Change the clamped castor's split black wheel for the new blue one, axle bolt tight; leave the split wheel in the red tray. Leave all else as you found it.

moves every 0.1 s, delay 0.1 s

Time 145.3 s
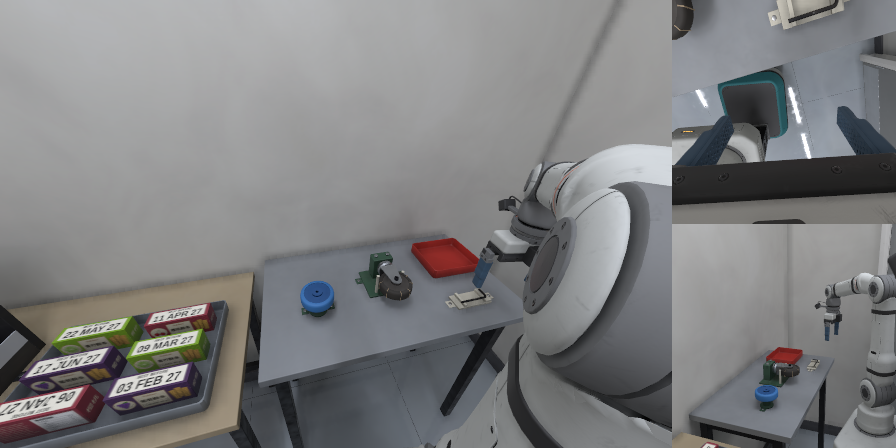C531 R596592342500600500600500504110e540519268

hold
R500498500
R500493500e500494500
R500487500e500486500
R500480500e500479500
R500476500e500477500
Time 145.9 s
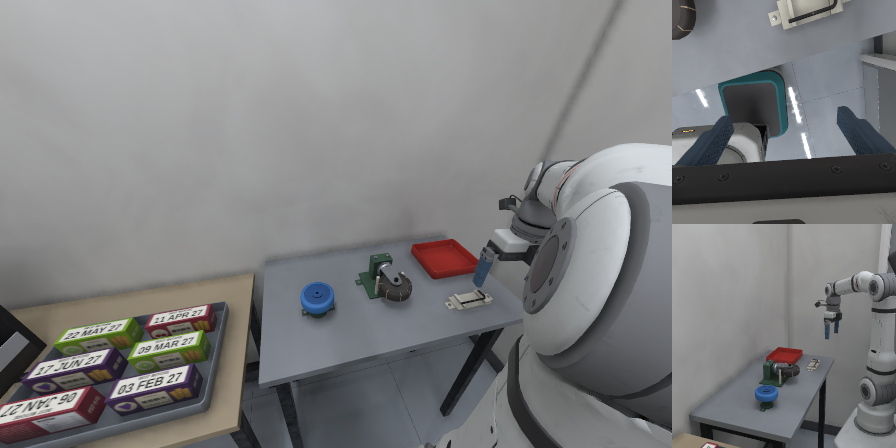C531 R596592342500600500600500504110e540519268

R500472500e500477500
R500473500e500478500
R500476500e500478500
R500478500e500478500
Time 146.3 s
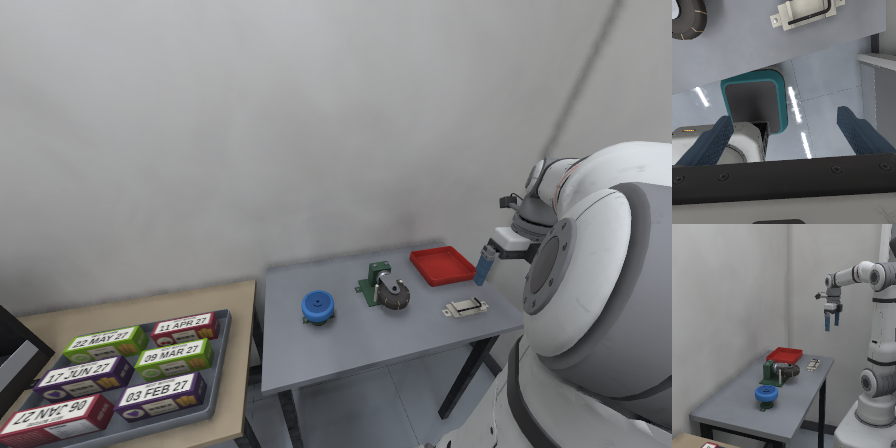C531 R596590342500600500600500504110e540519268

R500478500e500478500
R500480500e500478500
R500478500e500478500
R500478500e500478500
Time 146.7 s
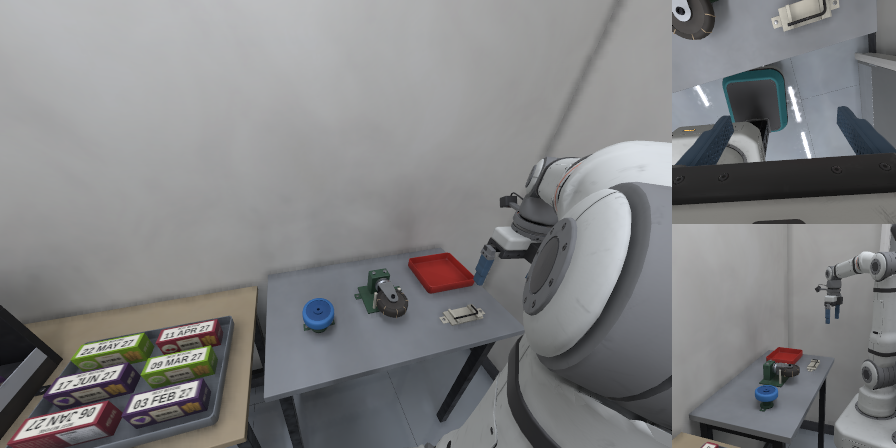C531 R596590342500600500600500504110e540519268

R500478500e500478500
R500480500e500478500
R500479500e500478500
R500478500e500478500
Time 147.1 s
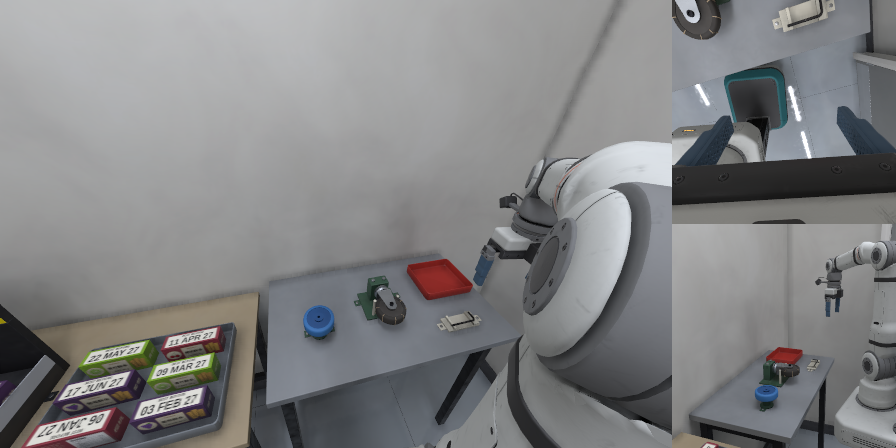C531 R596590342500600500600500504110e540519268

R500479500e500478500
R500485500e501479501
R500492500e501487501
hold
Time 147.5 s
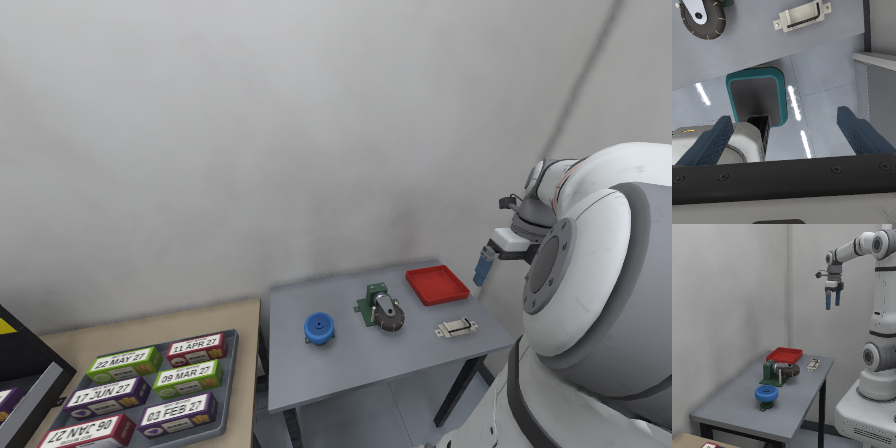C531 R596591342500600500600500504110e540519268

hold
R501503501501507500460
R502508503502517501460
R503516505503531502460
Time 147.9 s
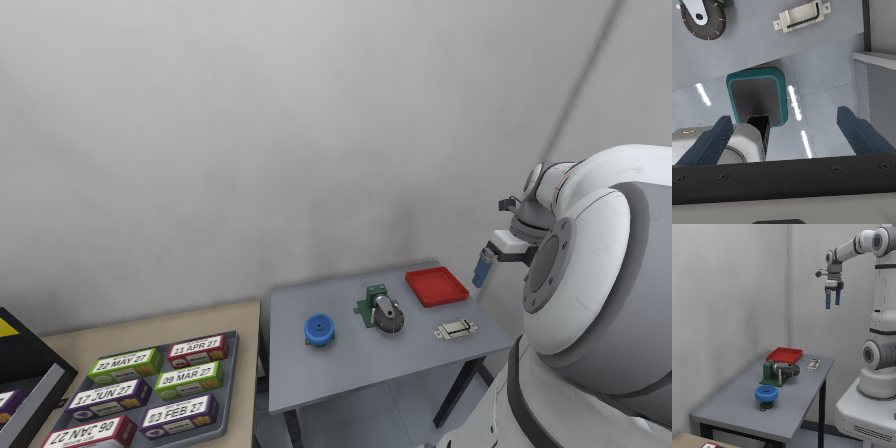C531 R596592342500600500600500500110e541519268

R504522508504544503460
R505526510505552504460
R505527510505555505460
R506527510505556506460
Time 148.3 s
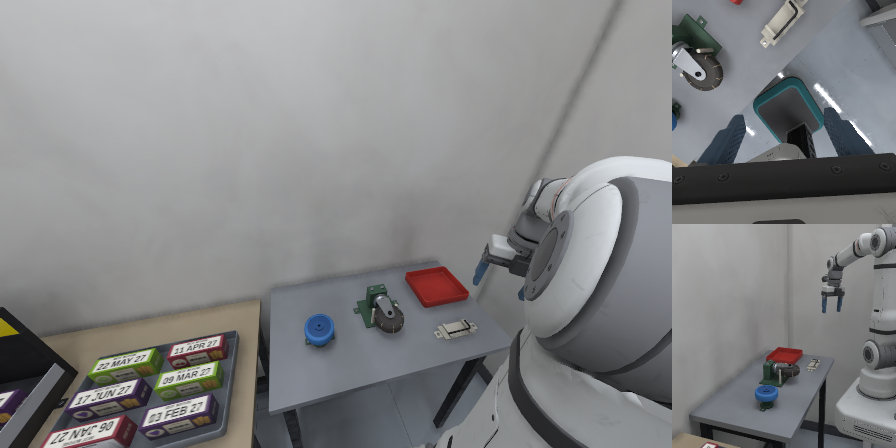C531 R598601345498600506585505447078e542519270

R506528510505557508460
R505528510505557509460
R505528510504556510462
R505527510504556512500
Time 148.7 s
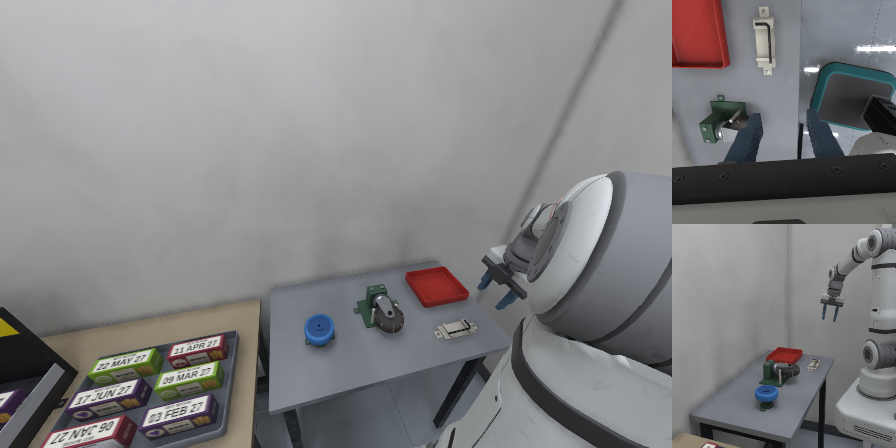C531 R600613349496599515519516403042e546520274

R506528510504556513500
R506528510504555514500
R505528509503555516500
R505527510503554517500
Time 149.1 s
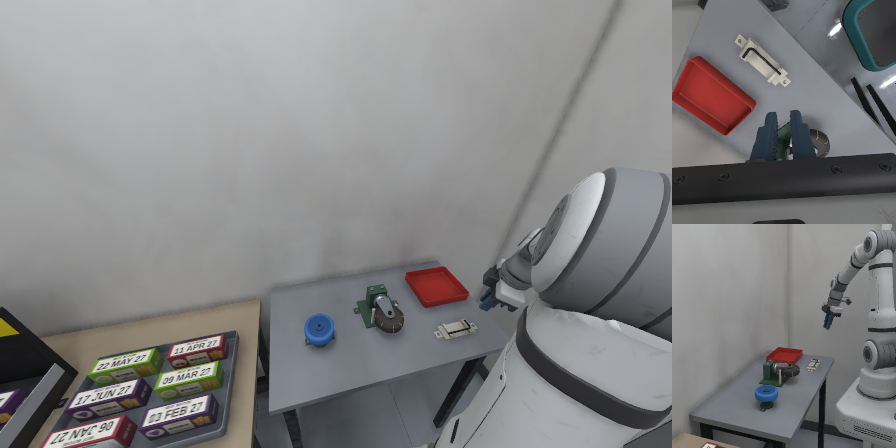C531 R602624353494597524442517420013e551521279

R505527510502554518500
R505527510502554519500
R506527509502553520500
R506528509502553522500
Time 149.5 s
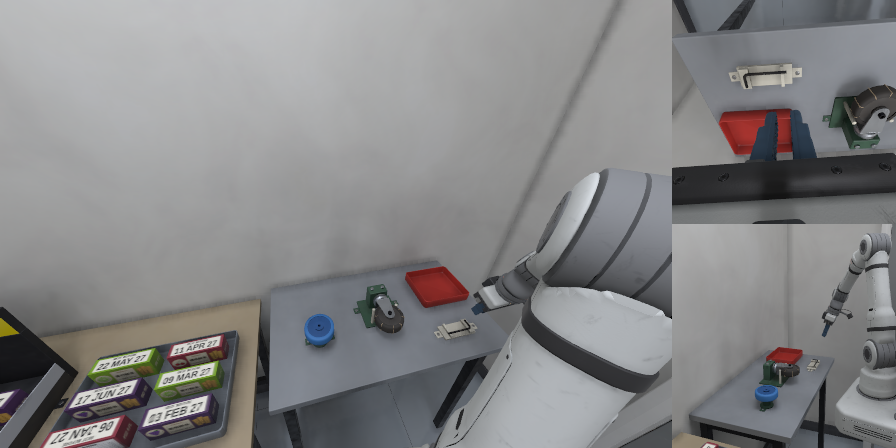C531 R604636357492594533401497485013e558523285

R506528510501552523500
R505528510501550524500
R505528509500548524500
R505529508500544523500
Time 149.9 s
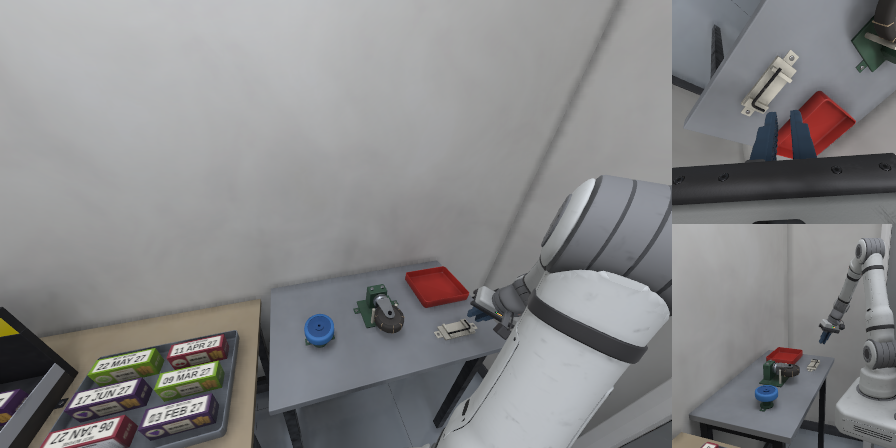C531 R607648361490590541422467553013e566527292

R504531508500539520500
R503535506500528515500
R502535503500517509500
R501528501501507504500
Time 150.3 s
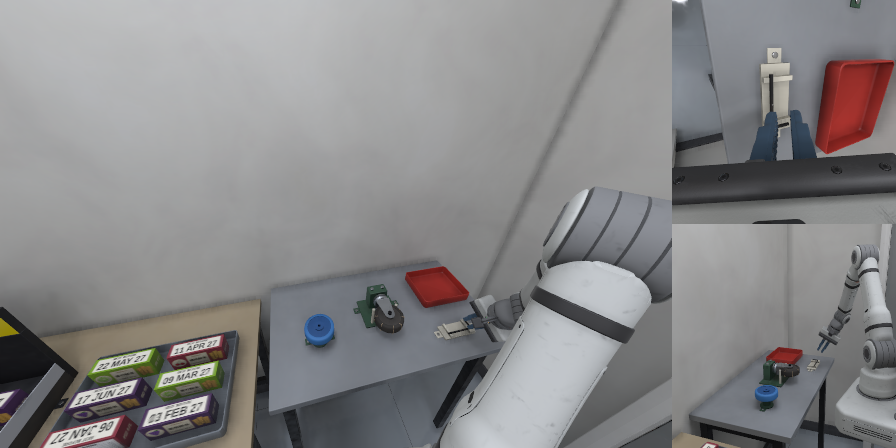C531 R608661364489587547473451583013e576533300

R500519500
R500509500500500499500
hold
hold
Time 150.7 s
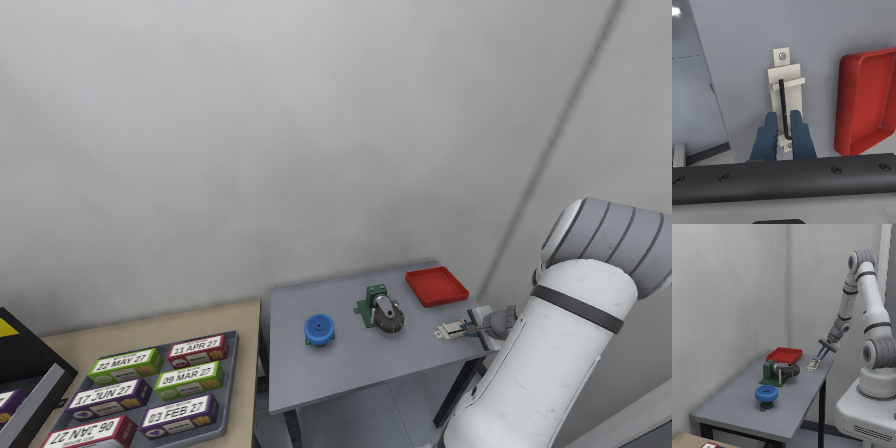C531 R609670365489587549481450584013e581538305

hold
R499504502
R498509504
R496516508
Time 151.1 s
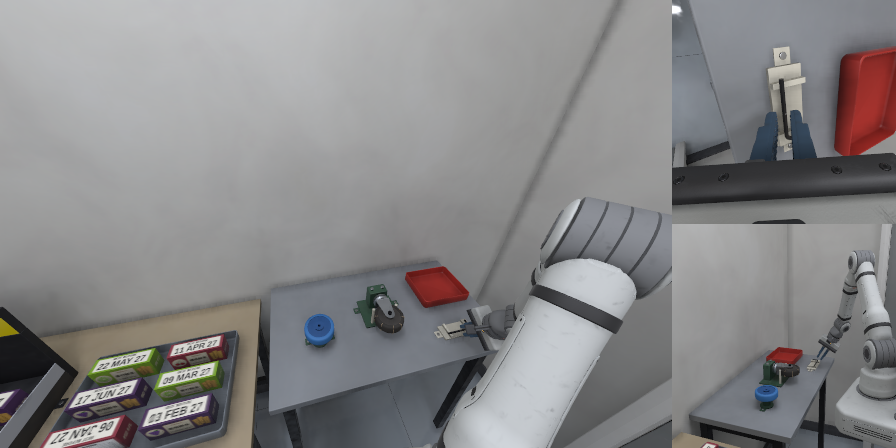C531 R608670365489587549480450585013e581538305

R495521511
R495520511
R497516509
R498509505
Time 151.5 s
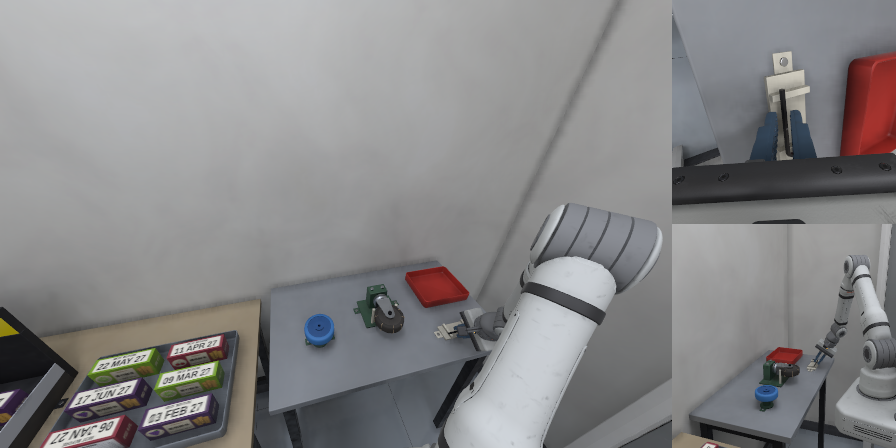C531 R607678369489587548480450585013e584543311

R499505503
R500502501
hold
hold
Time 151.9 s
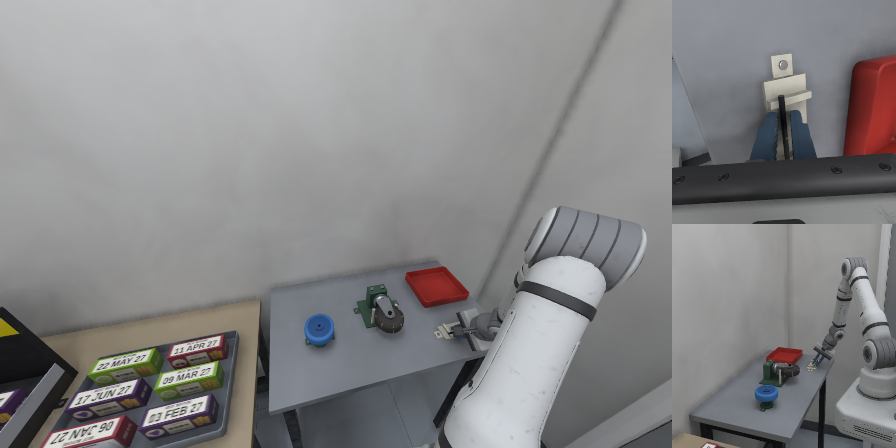C531 R606681370489587548480450585013e585545314

R500500500500500501487
hold
hold
hold
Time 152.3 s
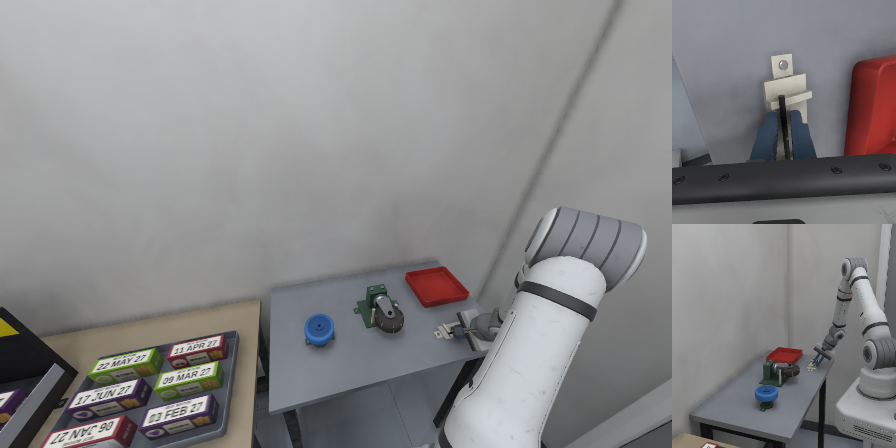C531 R606681370488587548481450585010e585545314

hold
hold
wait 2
R500488500
R500474500
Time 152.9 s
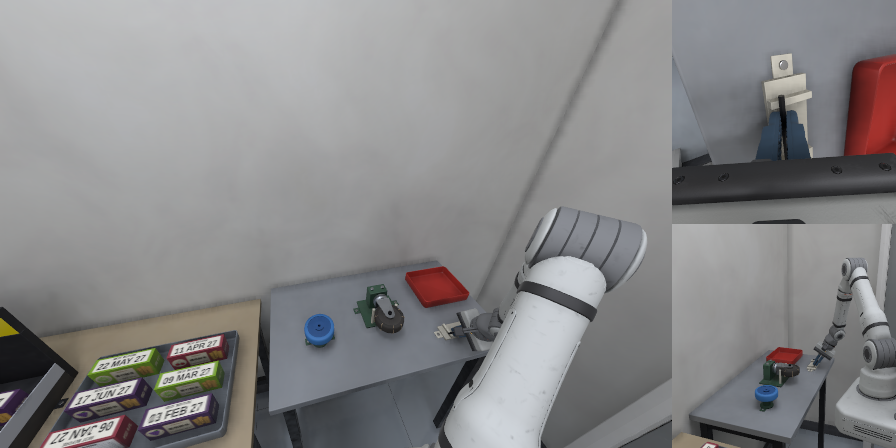C531 R606681370488587548481450585006e585545313

R500455500
R499445499
R500449499
R500463499500500500500
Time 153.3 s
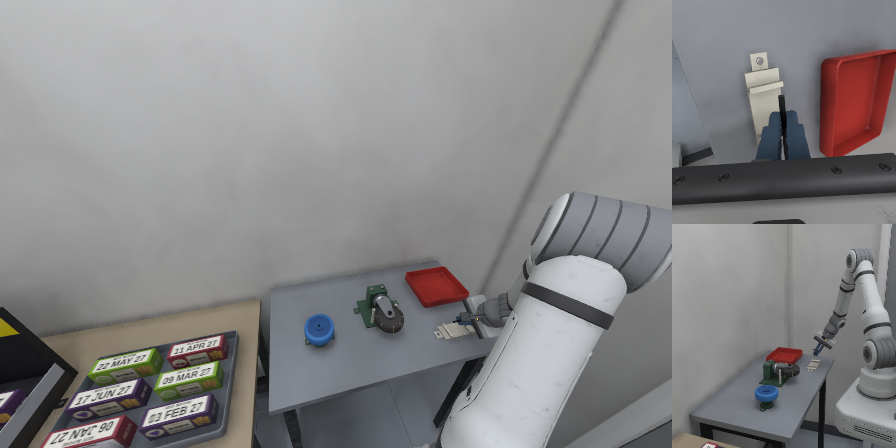C531 R606662370489587549481450584006e577536305

R501482500
R500494501
hold
hold
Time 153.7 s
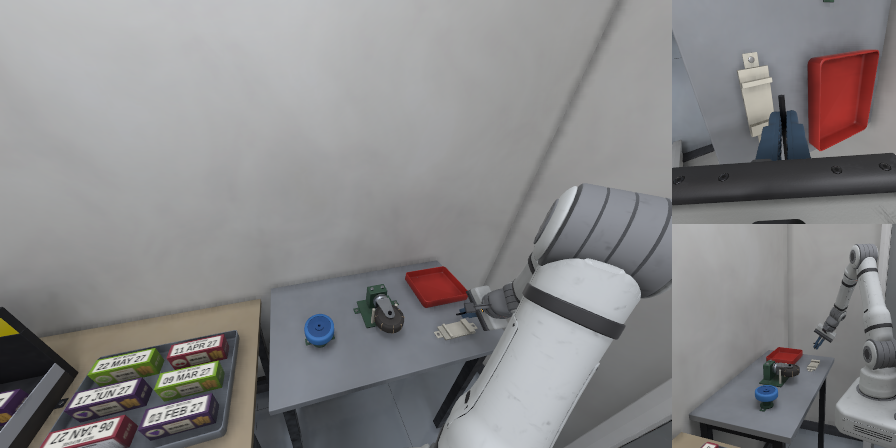C531 R606655370488587548481450585006e572531300

R497499501502494498500
R493498503504486495500
R487496505507474489500
R482495507510464485500
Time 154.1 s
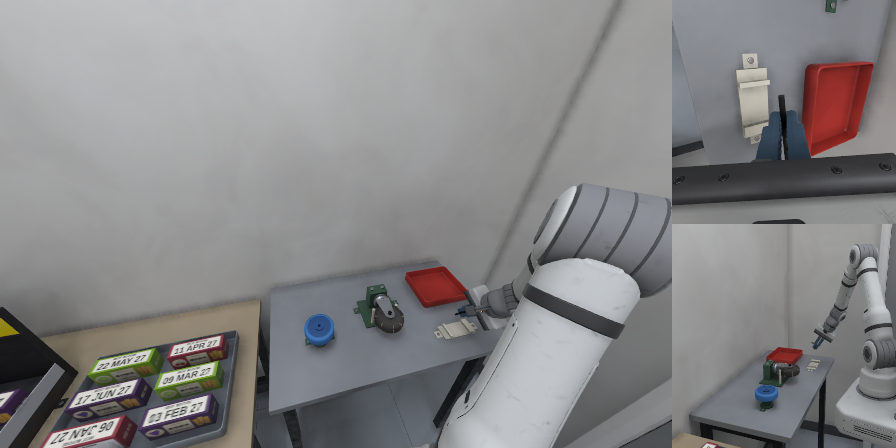C531 R604655371486586550467449579006e572531300

R478494508513458482500
R476494509515455480500
R475493509517454478500
R475493509519454478500
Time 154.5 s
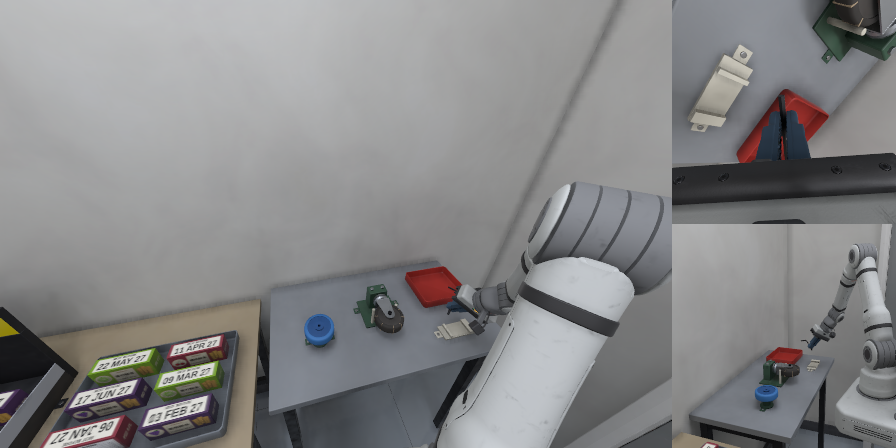C531 R595652375477581554418454534006e570531300

R476493509520456478500
R477494509521457477500
R476493509523457476500
R476493509524458476500
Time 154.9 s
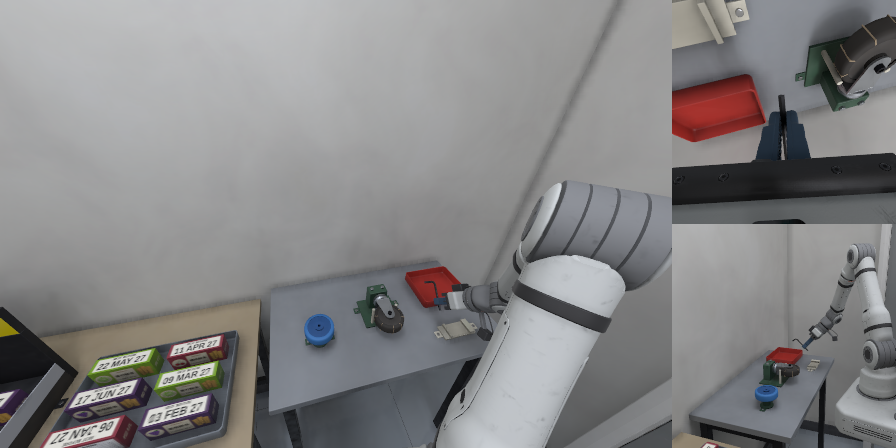C531 R585650378467574558407484467006e569531301

R476493509525459476500
R476494509526460475500
R476493508528462475500
R476493508530463475500
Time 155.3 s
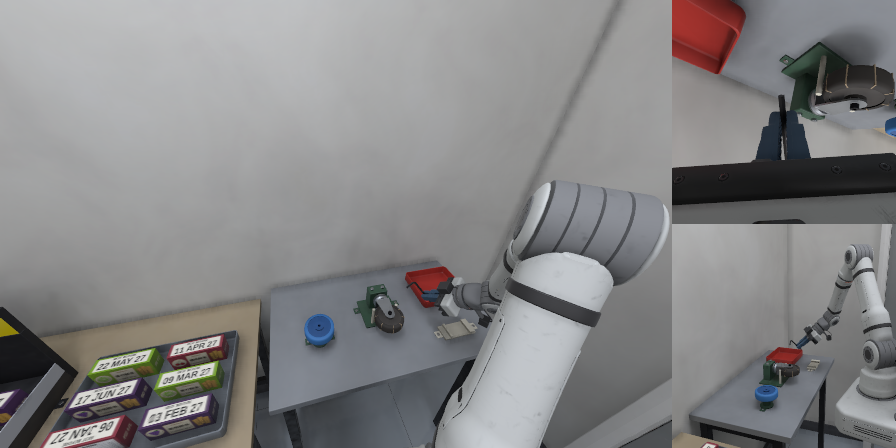C531 R576647382456566561443532425006e568532304

R476493508531464475500
R477494509531466474500
R478494508531468474500
R479496507530471476500
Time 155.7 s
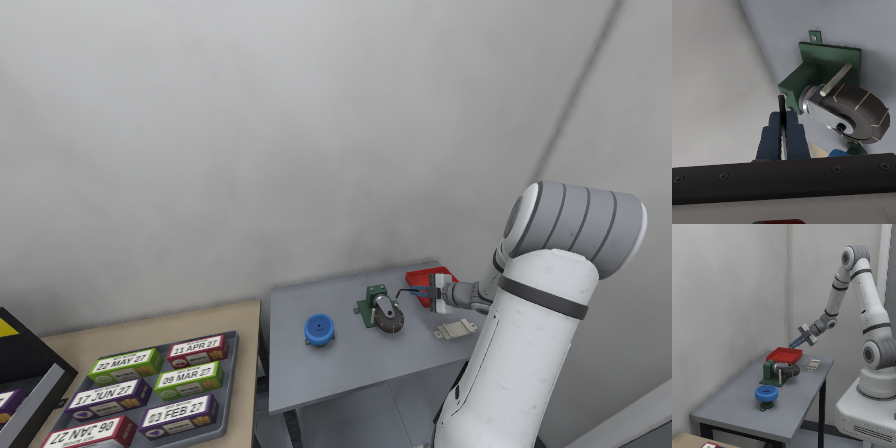C531 R566644386447556563500575434006e567533306

R484504505524478482500
R490511504516486489500
R495513502508494495500
R498510500
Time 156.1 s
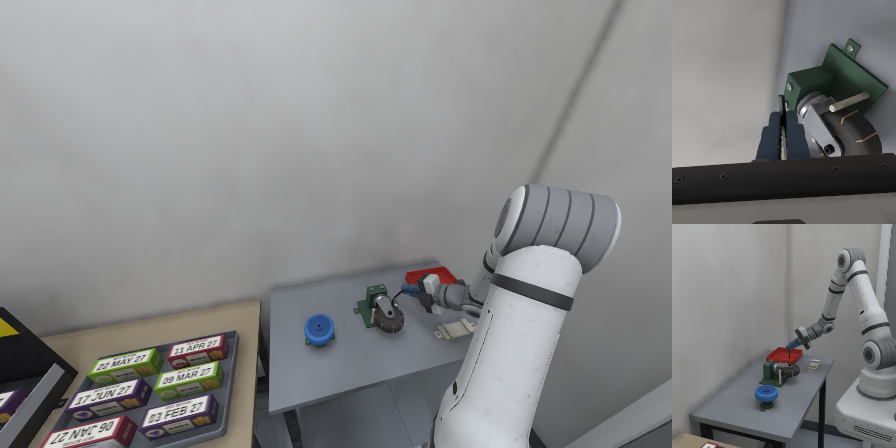C531 R560647388441550564533587463006e568535311

R500505499
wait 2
R500500500
hold
R499503499500499500500
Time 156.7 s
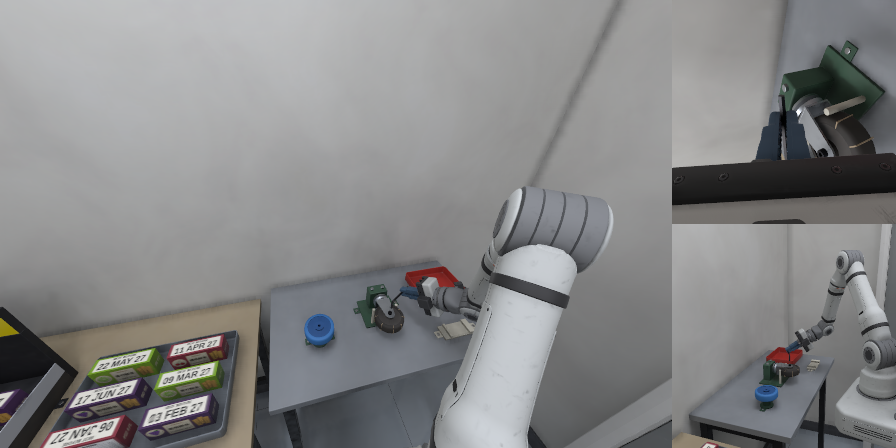C531 R560649388442550564534587464006e570537313

R498507498
R498509498500499499500
R499508499
R499505499
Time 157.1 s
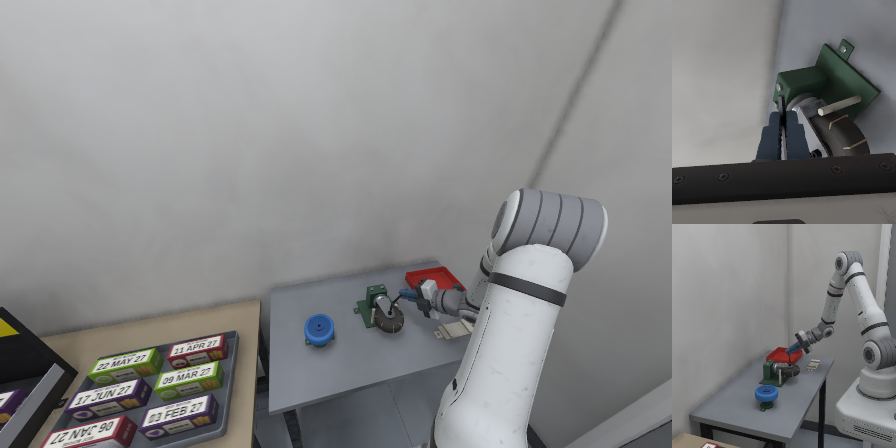C531 R559651387441550563535587464006e570538315

R500504499
hold
R500501500
R500501500
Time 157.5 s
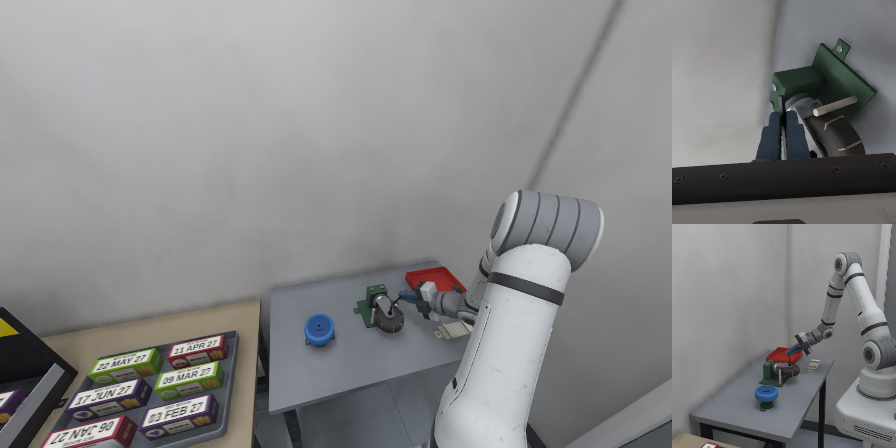C531 R559653387441550563535587464006e571539316

hold
R500502500
hold
R501501500
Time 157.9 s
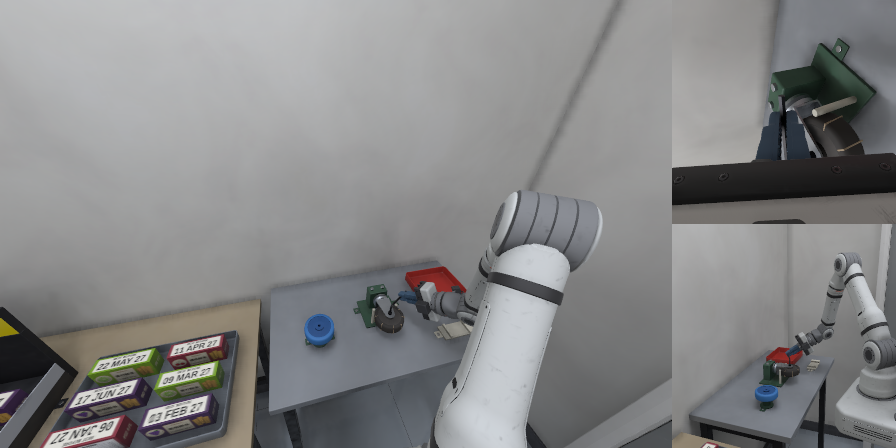C531 R559654387441550563535587464006e571540316

hold
hold
R499500501500497500500
R498501502500494500500
R497501502500493500500
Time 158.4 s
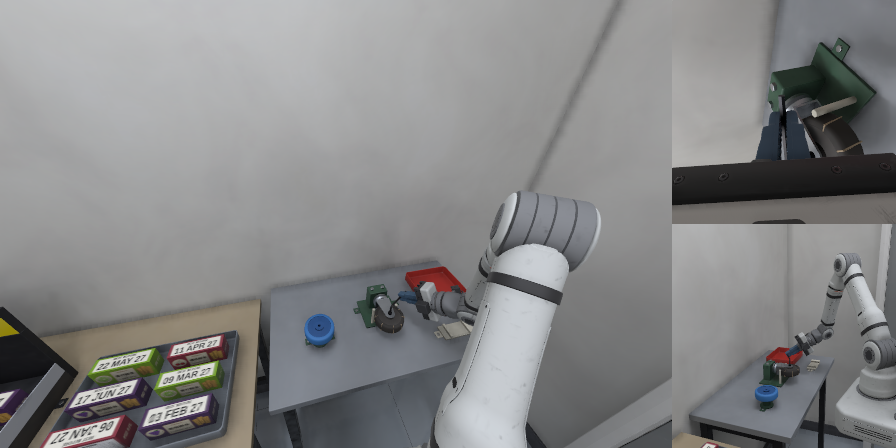C531 R559654387439550562536587465006e572540317

R497501502500493499500
R497500503500494499500
R496500504500494500500
R495501504500494500500
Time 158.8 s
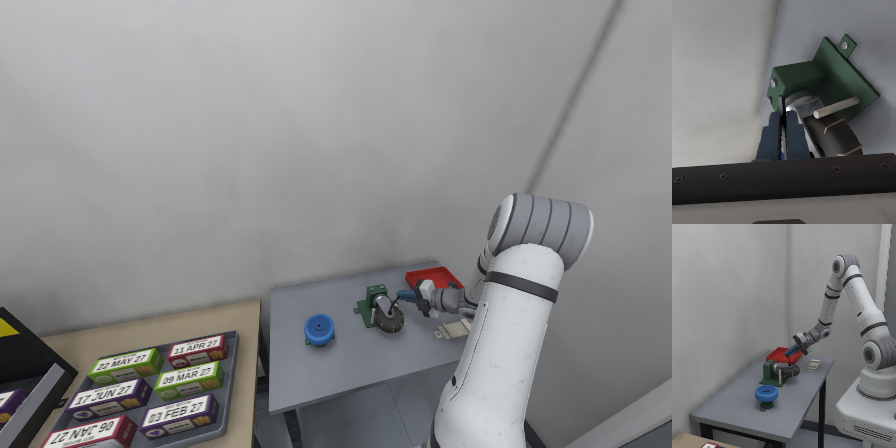C531 R557654388434551556539586468006e572542319

R493501506501492500500
R491501507501490499500
R490501507501488500500
R489501507501488500500
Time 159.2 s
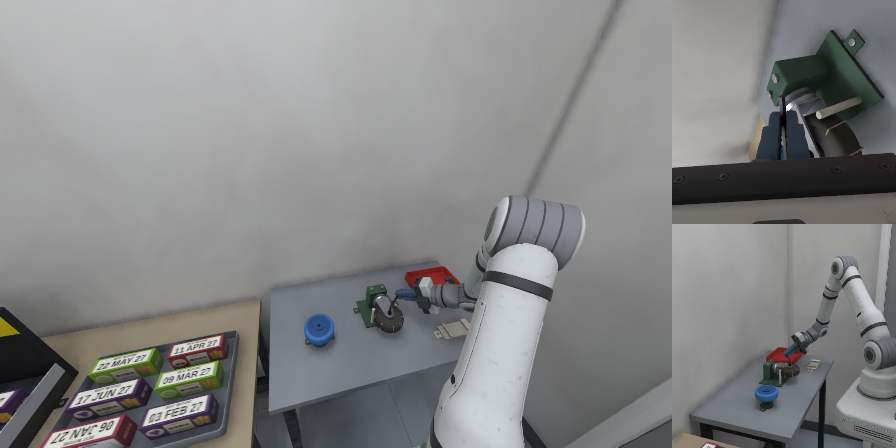C531 R556654389428551547543586472006e572544321

R489501507501488500500
R489501506501488499500
R490501505501488500500
R490500504502488500500
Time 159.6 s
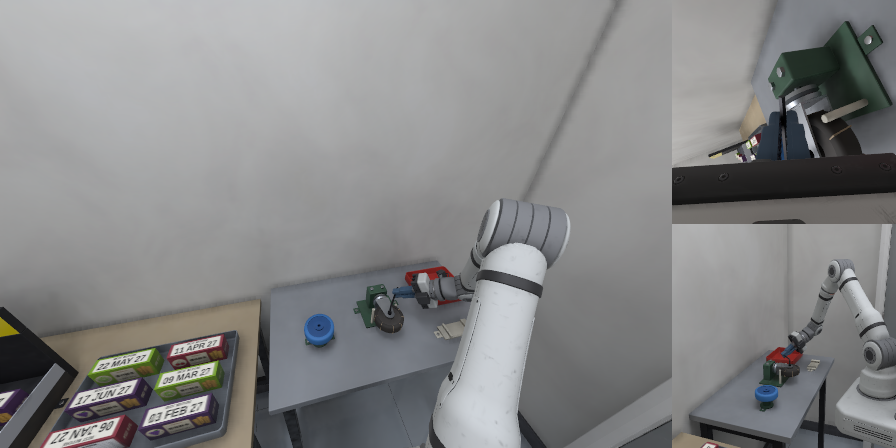C531 R554654390421551534547586479006e573547325

R491500503502488500500
R492500503501488500500
R492500502501488500500
R492500502501489500500
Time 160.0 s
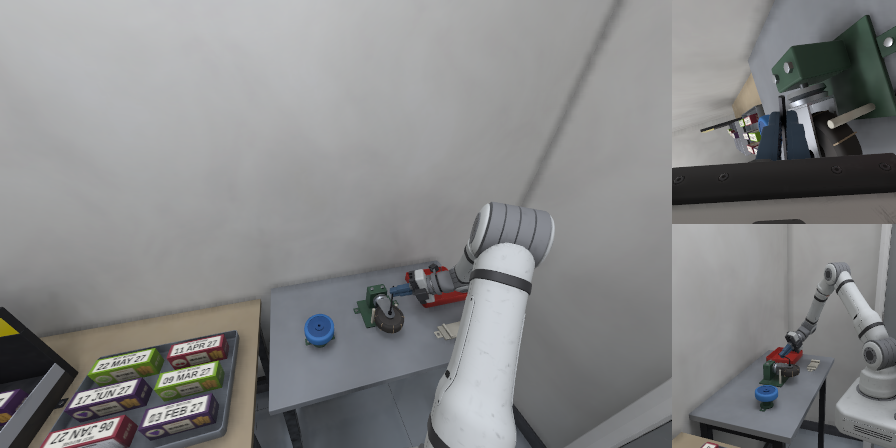C531 R551654391416550520549586488006e573550329

R493500501501490500500
R496498501
R498495501501498500500
R499490501
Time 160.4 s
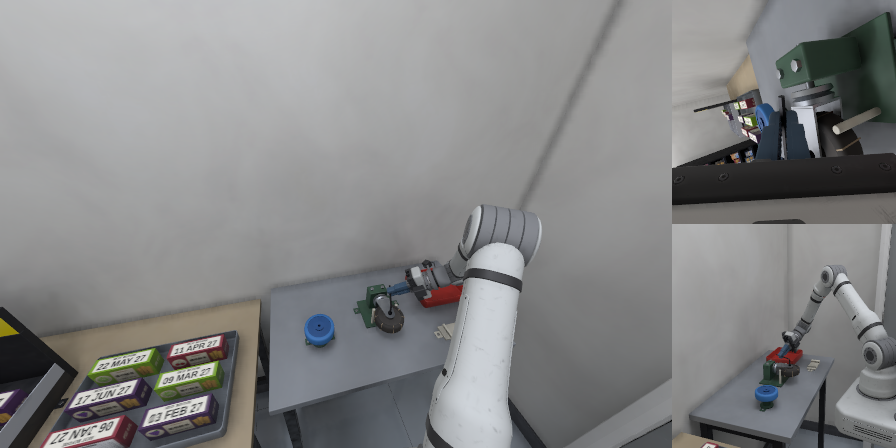C531 R549654391414550510550586494006e572553332

R500487501
R500489500
R500492499
hold
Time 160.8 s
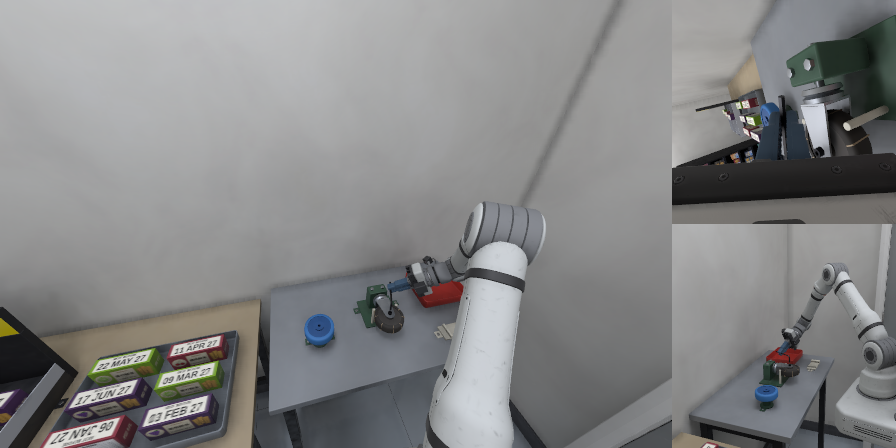C531 R549649391414551510550586495006e571550330

hold
hold
R500492500
R501484500498502500500
R507482497489509499500
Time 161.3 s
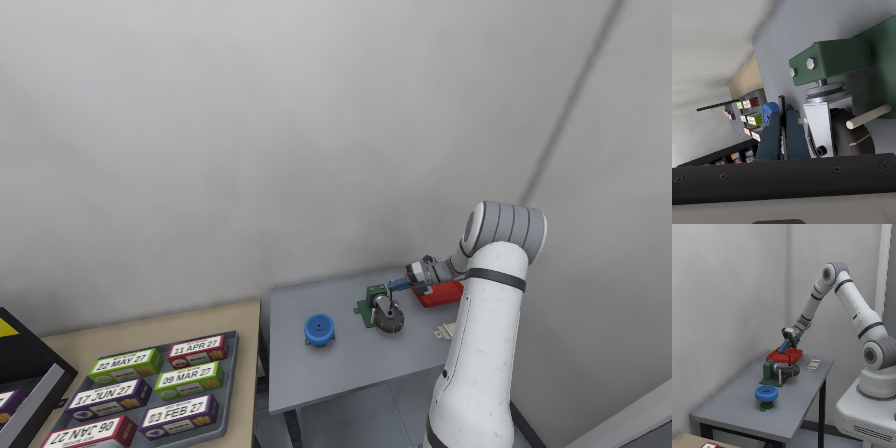C531 R549648391414550510550586495006e570549329

R513488495478518498500
R519496493469527498500
R523502492464532498500
R525506491462536499500
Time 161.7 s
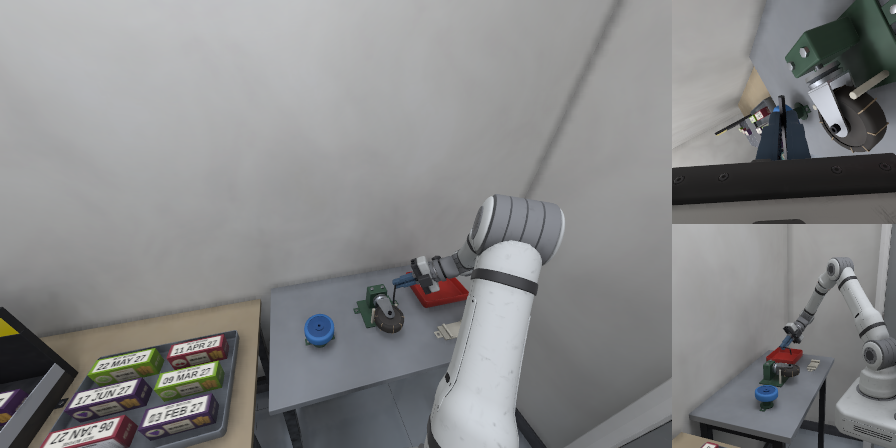C531 R554643390418556515547579461006e570544323

R526507491462538500500
R525507492463540501500
R525507491465541502500
R525507491467542503500
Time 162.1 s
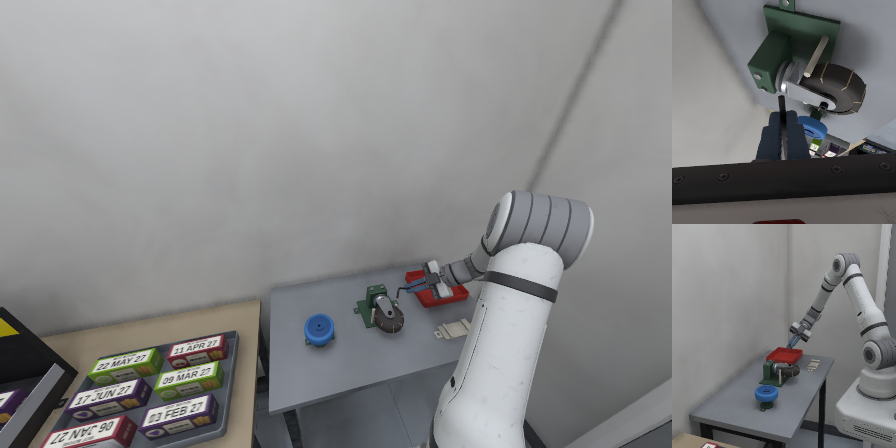C531 R564646386429566524510543410006e571540317

R525506491469543505500
R526506492470545506500
R526506491472546506500
R526506491474547507500
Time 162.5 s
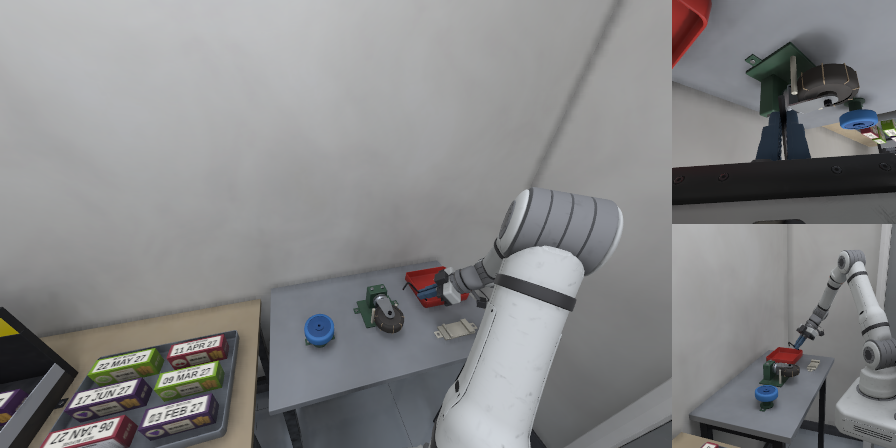C531 R574648382441575532452500412006e571537311

R525506490476547508500
R526507491478548509500
R525506491479549510500
R526505491482550511500
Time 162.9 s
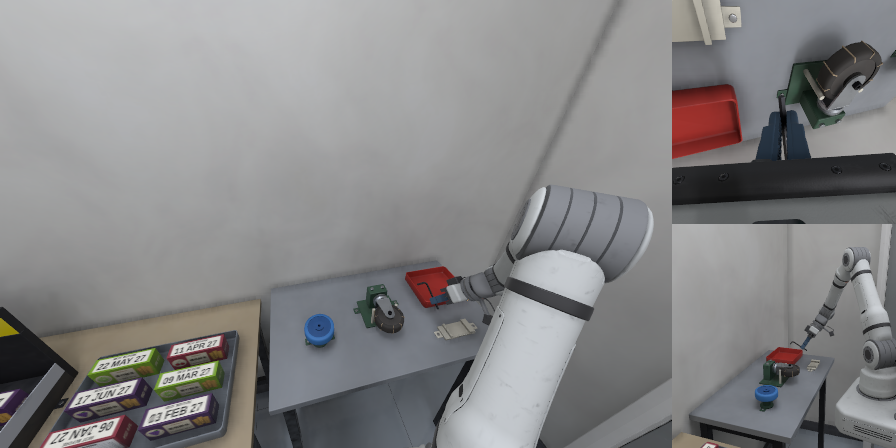C531 R585651378457581539411469466006e571534307

R526506491484550512500
R525507491488549513500
R524508492491548514500
R523510492492545513500
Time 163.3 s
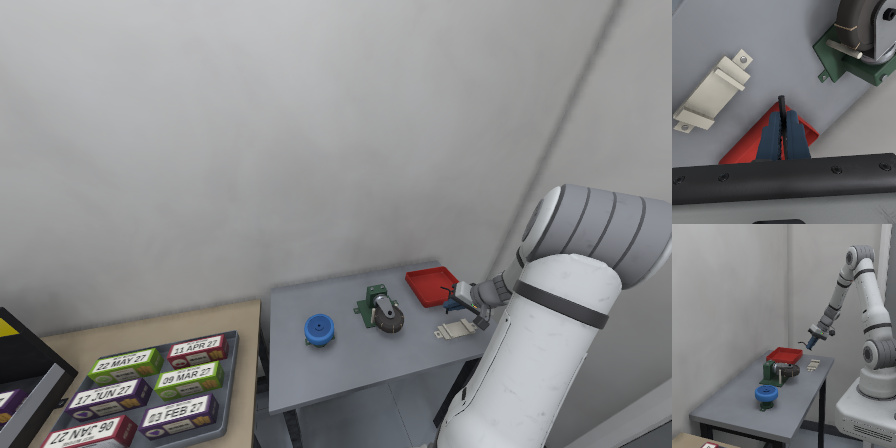C531 R596654375472585545420453538006e572533303

R522514492493542512500
R519521493494536510500
R514528494495528507500
R509539497497517504500
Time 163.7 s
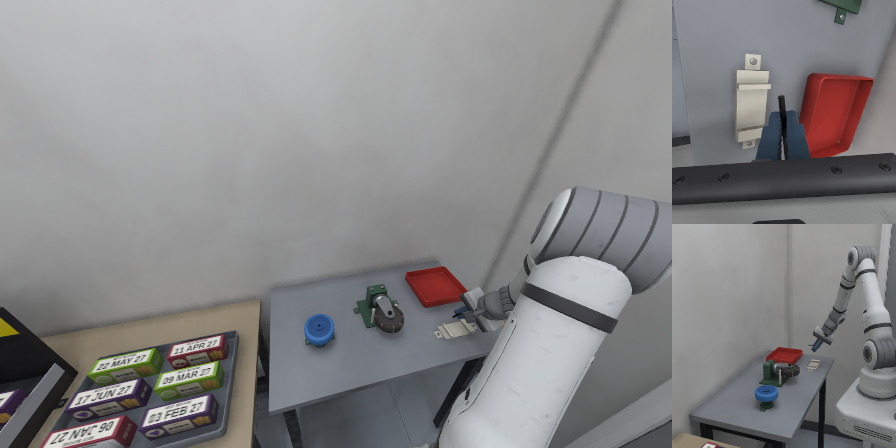C531 R604660372486586550465449579006e574534303

R504546499499507502500
R501540499
R501527499
R500513499
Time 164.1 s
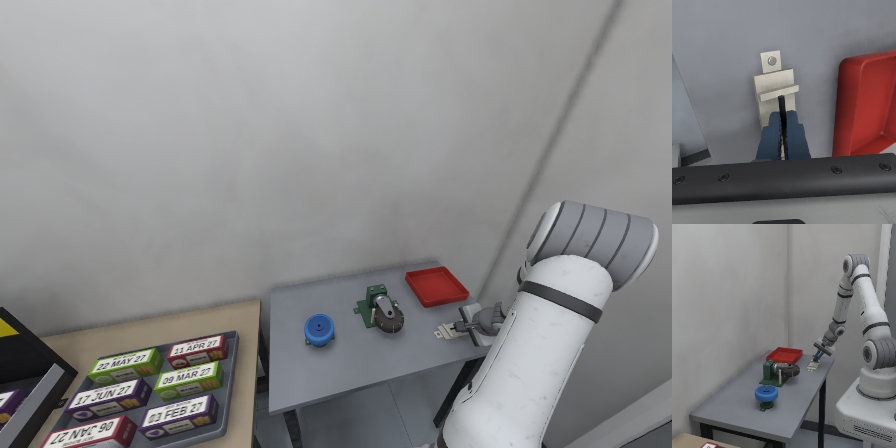C531 R606676370490587549480450584006e582542311

R500507500
hold
R500501500500500500510
R500500500500500500508
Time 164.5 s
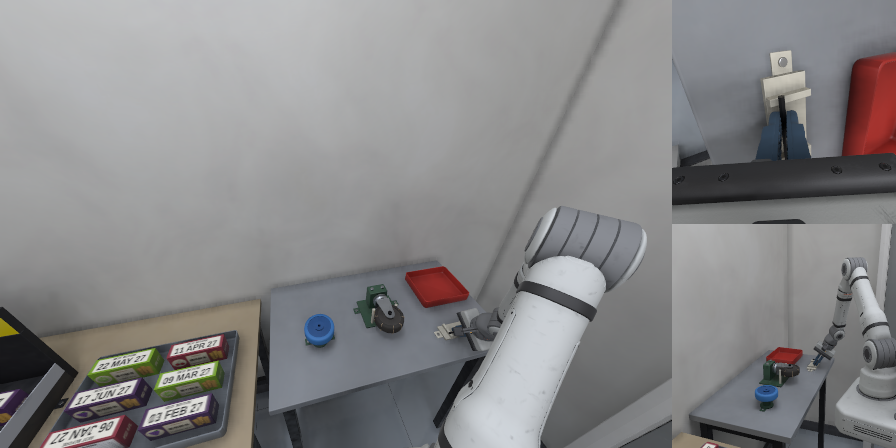C531 R607681371490587549480450584006e585545313

hold
hold
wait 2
R500496498
R500491496
